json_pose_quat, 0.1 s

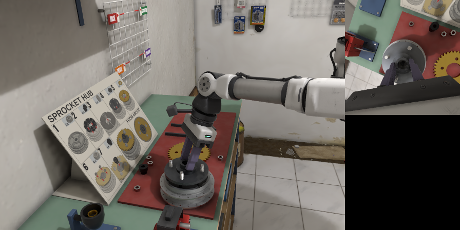R 568 369 112, 20 28 -94, 82 -58 0, 36. Base. Camera 193 902 558, 56 -71 -42, -80 -60 -5
{"arm": {"position": [0.568, 0.369, 0.112], "rotation": [0.080, -0.873, -0.453, -0.159], "gripper": 0.036}, "base": [0.000, 0.000, 0.000]}

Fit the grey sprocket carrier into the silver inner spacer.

{"arm": {"position": [0.568, 0.369, 0.109], "gripper": 0.023}}
